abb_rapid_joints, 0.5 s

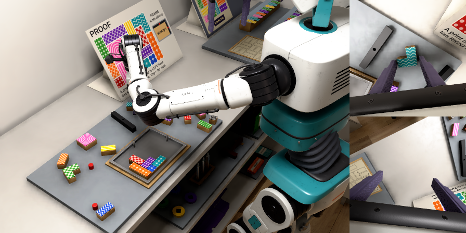R joints 104 20 -84 80 101 -103 76, 498 -82 263, 1 1 -100, 26 97 1, 128. L joints 59 41 -53 78 65 -99 -99, 539 315 44, 0 0 -100, 81 -58 0, 59. Torso joints 370. Base. Camera -518 945 992, 61 -47 -63, -61 -79 0
T_ROB_R: MoveAbsJ [104.0,20.3,-83.5,79.7,100.6,-102.7,76.5], vmax, fine, tool0;
T_ROB_R: g_MoveTo 128.0;
T_ROB_L: MoveAbsJ [59.4,41.5,-52.8,77.9,64.6,-99.3,-98.9], vmax, fine, tool0;
T_ROB_L: g_MoveTo 59.4;
Set_torso [370.3];
Set_base [0.0,0.0,0.0];

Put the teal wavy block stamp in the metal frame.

T_ROB_R: MoveAbsJ [104.0,20.4,-83.5,79.8,100.7,-102.7,76.5], vmax, fine, tool0;
T_ROB_L: MoveAbsJ [61.0,41.8,-52.1,78.9,65.4,-101.7,-98.1], vmax, fine, tool0;
T_ROB_L: g_MoveTo 38.5;
